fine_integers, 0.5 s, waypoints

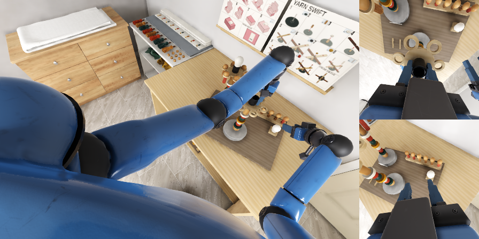R 634 -292 243, 66 26 -71, 37 -93 0, 44. L 652 -88 320, 0 0 -100, -18 -98 0, 35. Base. Camera 92 29 874, 48 23 -85, 43 -90 0
63361,-29247,24349,-27274,-5308,-11278,4425,65198,-8758,32001,-31275,2762,-46,3536,0,0,0

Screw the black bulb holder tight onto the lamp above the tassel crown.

63411,-29260,24313,-27275,-5307,-11269,4425,65233,-8763,31749,-24553,19599,-51,2749,6,11,0
